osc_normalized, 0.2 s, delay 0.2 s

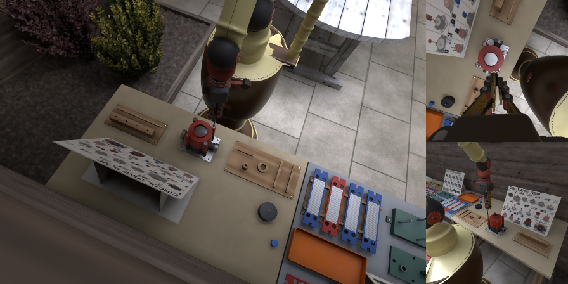R 388 9 1030, 0 1 -100, -91 -42 0, 4. Base. Camera 827 124 1756, -41 -9 -91, -39 92 8

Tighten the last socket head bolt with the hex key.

[0.004, 0.009, -0.002, -0.002, -0.014, 0.698, 1.00, 0.000, 0.000, 0.000]
